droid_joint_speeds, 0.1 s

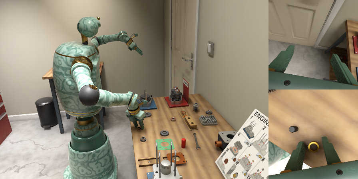R joints 73 78 -96 124 82 -61 -158, 384 -315 15, 19 20 -96, 72 -70 0, 37. L joints 45 96 -23 126 -123 72 16, 482 413 306, 70 -3 -72, -4 -100 -1, 79. Torso joints 298. Base. Camera 316 -1413 691, 4 93 -37, 100 -7 -6

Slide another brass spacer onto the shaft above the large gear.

[0.00, 0.00, 0.00, 0.00, 0.00, 0.00, 0.00, 0.66, 0.00, 0.00, 0.00, 0.00, 0.00, 0.00, 0.00, 0.28, 0.000, 0.000, 0.000, 0.00]
